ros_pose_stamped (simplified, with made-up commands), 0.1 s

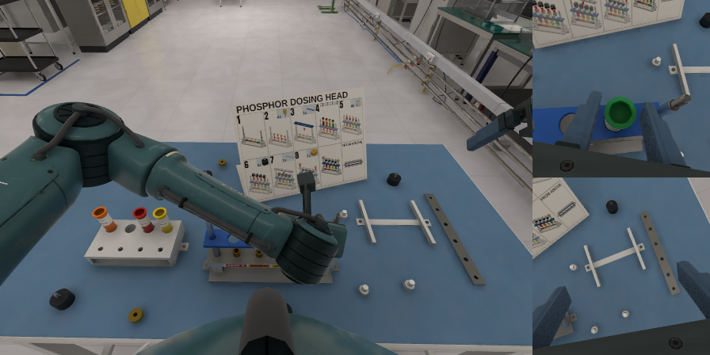R 433 -399 365, 49 -9 -87, -17 -99 0, 110. L 406 -89 190, 68 -20 -71, -27 -96 1, 41. Base. Head 0 45. Camera 111 0 612, 71 0 -70, 0 -100 0
right_pose: {position: {x: 0.4327, y: -0.3994, z: 0.3648}, orientation: {x: 0.962, y: -0.083, z: 0.258, w: 0.022}}
right_gripper: {position: 0.1100}
left_pose: {position: {x: 0.4062, y: -0.0891, z: 0.1897}, orientation: {x: 0.915, y: -0.127, z: 0.379, w: 0.056}}
left_gripper: {position: 0.0411}
base: {forward: 0.0000, left: 0.0000, turn_left: 0.000}
head: {pan: 0.002, tilt: 0.778}

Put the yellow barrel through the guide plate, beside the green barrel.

right_pose: {position: {x: 0.4326, y: -0.3994, z: 0.3648}, orientation: {x: 0.962, y: -0.083, z: 0.258, w: 0.022}}
left_pose: {position: {x: 0.4071, y: -0.0831, z: 0.2147}, orientation: {x: 0.915, y: -0.127, z: 0.379, w: 0.055}}
base: {forward: -0.0001, left: 0.0002, turn_left: 0.000}
